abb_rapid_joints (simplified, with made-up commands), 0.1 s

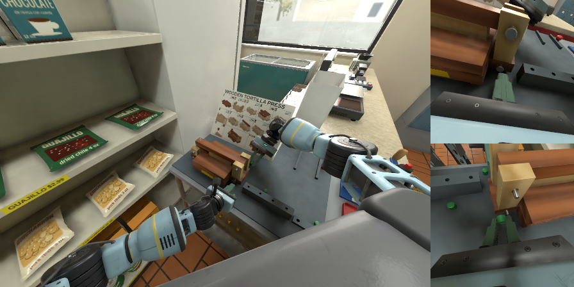R joints 83 40 -87 41 -52 87 -137, 532 -334 880, -20 65 -73, 81 54 25, 17. L joints 57 6 -85 86 -5 -33 -124, 445 -193 858, 55 -73 -41, -80 -60 1, 0. Torso joints 490. Base. Head -17 41. Camera 130 -24 1421, 72 -21 -66, -28 -96 0
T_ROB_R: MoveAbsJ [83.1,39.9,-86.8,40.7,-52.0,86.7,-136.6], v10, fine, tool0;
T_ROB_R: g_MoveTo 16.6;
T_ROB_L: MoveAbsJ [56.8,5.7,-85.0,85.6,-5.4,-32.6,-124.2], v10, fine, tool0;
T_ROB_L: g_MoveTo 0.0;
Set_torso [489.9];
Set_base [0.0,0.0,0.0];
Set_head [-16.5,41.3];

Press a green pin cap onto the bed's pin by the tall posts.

T_ROB_R: MoveAbsJ [80.9,35.2,-83.6,31.6,-50.3,86.8,-149.4], v400, fine, tool0;
T_ROB_R: g_MoveTo 0.4;
T_ROB_L: MoveAbsJ [56.7,5.8,-85.0,85.7,-5.5,-32.6,-124.1], v10, fine, tool0;
Set_base [0.0,-0.1,0.0];
